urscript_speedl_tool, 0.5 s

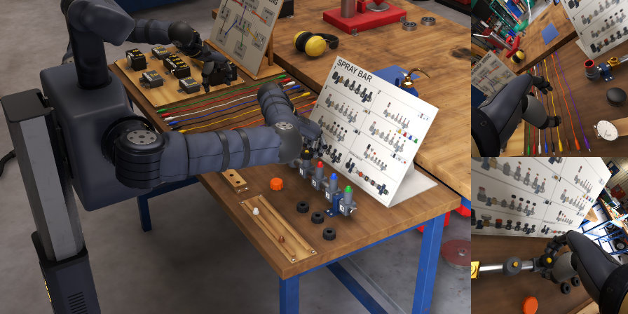R 159 1030 1575, 0 100 0, 100 0 -7, 33, tips 15 21 124, 24 69 125, 6 68 125, -10 43 56, -22 42 51. L -103 923 1823, 0 100 0, -80 0 -61, 60, tips 15 -9 124, 24 -84 125, 6 -85 126, -10 -40 66, -21 -39 60. Base. Camera 1985, -3 55 84, 100 5 0

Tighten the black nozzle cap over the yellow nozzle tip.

speedl(in_tool([0.001, -0.002, 0.000, 0.00, 0.00, -1.94]), a=5) # right
rq_move(165) # right
set_thumb([0.000, 0.000, 0.000]) # right
set_index([0.000, 0.004, 0.000]) # right
set_middle([0.000, 0.004, 0.000]) # right
set_ring([0.000, -0.004, 0.009]) # right
set_little([0.001, -0.004, 0.008]) # right
speedl(in_tool([0.000, 0.000, 0.000, 0.00, 0.00, 0.00]), a=5) # left
rq_move(95) # left
set_thumb([0.000, 0.000, 0.000]) # left
set_index([0.000, 0.000, 0.000]) # left
set_middle([0.000, 0.000, 0.000]) # left
set_ring([0.000, 0.000, 0.000]) # left
set_little([0.000, 0.000, 0.000]) # left
set_base([0.000, 0.000, 0.000])
